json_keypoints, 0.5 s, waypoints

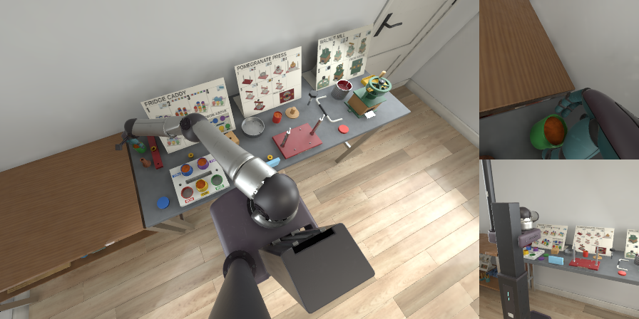R 676 452 60, 0 0 -100, 76 65 0, 60, tips 15 9 125, 23 84 126, 6 84 126, -10 41 66, -21 39 60. Base. Camera 0 132 903, 39 -17 -90, -40 -92 0
{"arm": {"points": [676.5, 451.8, 179.8, 645.5, 425.6, 60.0, 706.8, 477.4, 59.7], "thumb": [15.1, 8.7, 124.6], "index": [23.4, 83.8, 125.6], "middle": [6.4, 84.3, 125.8], "ring": [-9.9, 40.7, 65.8], "little": [-21.4, 38.8, 59.8]}, "base": [0.0, 0.0, 0.000]}

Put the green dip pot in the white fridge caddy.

{"arm": {"points": [677.0, 451.5, 163.9, 657.2, 434.7, 43.9, 696.9, 468.2, 43.9], "thumb": [15.6, 23.5, 123.3], "index": [23.0, 71.3, 124.7], "middle": [6.4, 72.0, 123.9], "ring": [-9.9, 40.7, 63.8], "little": [-21.0, 38.8, 57.8]}, "base": [-0.2, 0.2, 0.000]}
